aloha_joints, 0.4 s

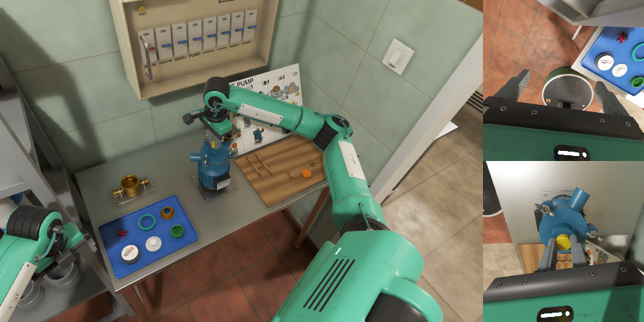R joints 76 56 -64 95 -97 105 138, 609 -378 229, 0 0 -100, 98 -20 0, 22. L joints 86 36 -82 97 -93 96 -119, 608 156 205, 0 0 -100, 0 -100 0, 110. Torso joints 634. Base. Camera 155 158 996, 34 -54 -77, -78 -62 9
[1.504, 0.622, -1.424, 1.687, -1.615, 1.684, -2.083, 1.00, 1.332, 0.979, -1.118, 1.657, -1.689, 1.830, 2.407, 0.20, 0.634, 0.000, 0.000, 0.000]

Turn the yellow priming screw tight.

[1.504, 0.622, -1.424, 1.687, -1.615, 1.683, -2.083, 1.00, 1.324, 0.977, -1.106, 1.654, -1.692, 1.833, 2.536, 0.34, 0.634, 0.000, 0.000, 0.000]
